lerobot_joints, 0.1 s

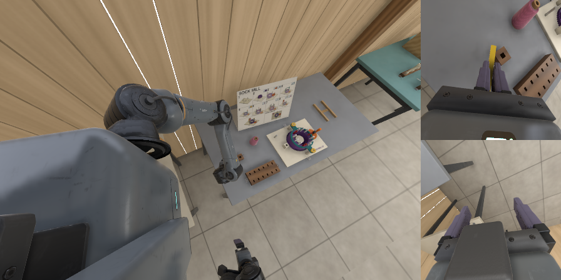R joints -29 7 -12 132 1 -103 12, 253 -197 220, 0 0 -100, 0 -100 0, 94. L joints 44 26 -109 88 -70 -80 49, 345 241 71, 50 46 -73, 83 -51 24, 11. Torso joints 666. Base. Head 80 68. Camera 170 56 954, 6 37 -93, 98 -17 0
{"right_j1.pos": -28.8, "right_j2.pos": 6.9, "right_j3.pos": -11.9, "right_j4.pos": 132.4, "right_j5.pos": 1.3, "right_j6.pos": -102.9, "right_j7.pos": 12.4, "right_grip.pos": 100, "left_j1.pos": 44.2, "left_j2.pos": 25.9, "left_j3.pos": -108.8, "left_j4.pos": 87.8, "left_j5.pos": -70.2, "left_j6.pos": -80.3, "left_j7.pos": 49.2, "left_grip.pos": 11, "t1.pos": 666.1, "forward.pos": 0.0, "left.pos": 0.0, "turn_left.pos": 0.0, "pan.pos": 80.0, "tilt.pos": 68.1}

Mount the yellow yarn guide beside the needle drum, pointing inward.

{"right_j1.pos": -28.8, "right_j2.pos": 7.0, "right_j3.pos": -12.0, "right_j4.pos": 132.4, "right_j5.pos": 1.3, "right_j6.pos": -102.9, "right_j7.pos": 12.5, "right_grip.pos": 100, "left_j1.pos": 50.1, "left_j2.pos": 33.6, "left_j3.pos": -111.3, "left_j4.pos": 97.5, "left_j5.pos": -55.2, "left_j6.pos": -76.5, "left_j7.pos": 58.6, "left_grip.pos": 0, "t1.pos": 666.1, "forward.pos": 0.1, "left.pos": 0.0, "turn_left.pos": 0.0, "pan.pos": 80.0, "tilt.pos": 68.1}
